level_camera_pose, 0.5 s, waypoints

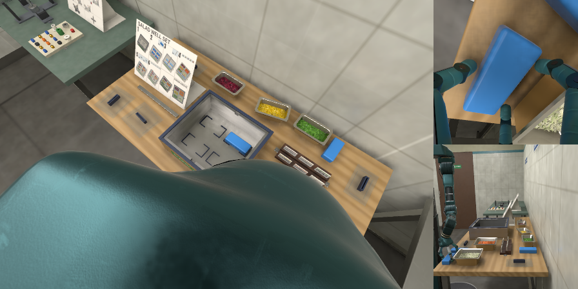R 344 854 -155, 13 98 16, 63 -21 75, 91, tips 0 -54 152, 47 27 153, -47 27 152. Base. Camera 880, 0 91 41, 100 0 0
R586713211513598516563479575091t500500500i500500500m500500500 B500500500

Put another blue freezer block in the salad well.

R586714211513598516563479575070t500508500i493496500m507496500
